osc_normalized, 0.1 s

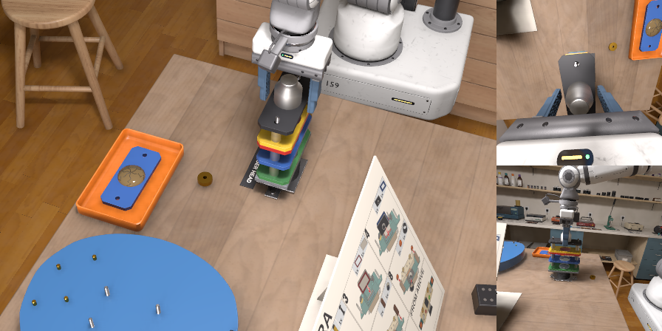R 506 -53 184, 0 0 -100, -4 -100 0, 68. Camera 1325 142 1011, -61 -19 -76, -32 95 2

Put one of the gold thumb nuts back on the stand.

[0.000, 0.000, 0.043, 0.000, 0.000, 0.000, -0.24]
